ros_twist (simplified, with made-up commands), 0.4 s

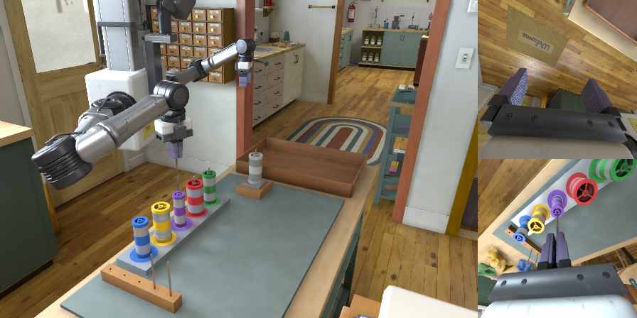R 309 -340 1099, 0 0 -100, 65 76 0, 3. L 345 517 1135, 0 0 -100, 0 -100 0, 94. Base. Camera 699 -1266 1513, -19 90 -40, 98 21 0

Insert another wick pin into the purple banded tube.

right_twist: {linear: {x: 0.000, y: 0.000, z: -0.021}, angular: {x: 0.00, y: 0.00, z: 0.00}}
right_gripper: {position: 0.000}
left_twist: {linear: {x: 0.000, y: 0.000, z: 0.000}, angular: {x: 0.00, y: 0.00, z: 0.00}}
left_gripper: {position: 0.094}
cmd_vel: {linear: {x: 0.000, y: 0.000}, angular: {z: 0.000}}
